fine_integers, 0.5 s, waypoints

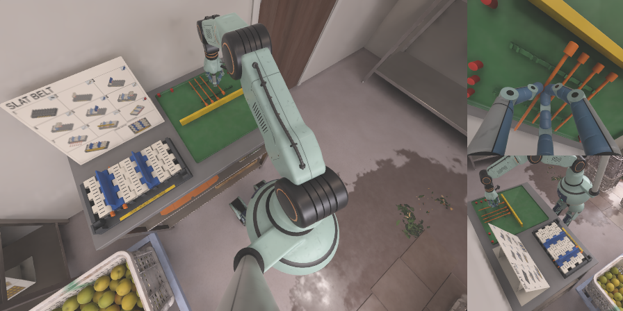R 644 -119 852, 0 0 -100, 0 100 0, 2, tips 0 -12 147, 6 4 146, -6 4 146. Base. Head -34 68. Camera 21 178 1481, 32 -21 -92, -55 -83 0
64420,-11929,85224,54,-31411,6,154,0,-1224,14657,552,412,14574,-593,405,14582,0,0,0,-5883,11808

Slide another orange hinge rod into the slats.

61779,-8643,90362,185,-31458,-107,0,0,-35,14048,-728,-389,13753,697,-384,13693,-5,8,1,-5860,11798
